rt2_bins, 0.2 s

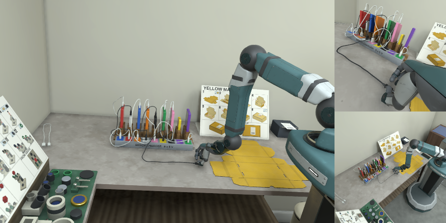R 358 -398 8, 40 0 -92, 12 -99 5, 6, tips 18 32 105, 18 62 106, 6 43 73. Base. Camera 659 735 707, -11 -92 -37, -99 8 10

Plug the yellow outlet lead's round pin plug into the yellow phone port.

0 128 129 122 128 127 127 224 128 128 128 128 128 128 128 128 128 128 128 128
